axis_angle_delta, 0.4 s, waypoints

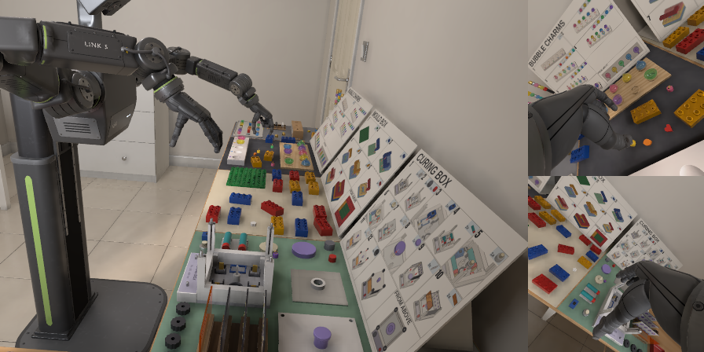R 397 -312 245, 0 0 -100, 100 0 0, 81, tips 13 -10 103, 18 89 104, 3 90 105, -11 90 102, -24 88 86. L 541 382 97, 0 0 -100, -100 -8 0, 31, tips 13 -9 104, 13 -70 105, 5 -37 62, -8 -34 56, -18 -33 50. Base. Camera 545 -1159 515, 1 93 -36, 100 2 8

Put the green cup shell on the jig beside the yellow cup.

right position: 0.0 0.0 0.0; rotation: 0.99 0.06 0.08 0.1
left position: 10.7 -10.3 -1.1; rotation: -0.01 -0.03 -1.00 17.8; gripper: 3.2; thumb: 0.0 0.1 0.0; index: 0.0 0.0 0.0; middle: 0.0 0.0 -0.1; ring: 0.0 0.0 0.0; little: 0.0 0.0 0.0
base: 0.0 0.0 0.0
